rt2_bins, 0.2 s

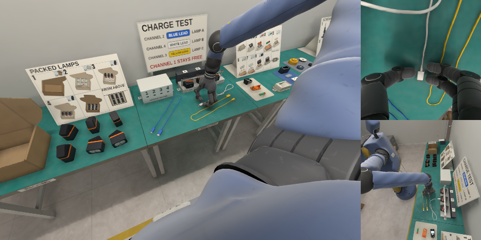R 577 -526 12, -2 12 -99, -99 -12 1, 22, tips 0 -23 158, 15 21 160, -15 21 160. Base. Camera 118 -52 618, 53 -35 -77, -56 -83 0

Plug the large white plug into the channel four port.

0 128 129 123 128 128 128 219 128 128 128 128 128 128 128 128 128 128 128 128
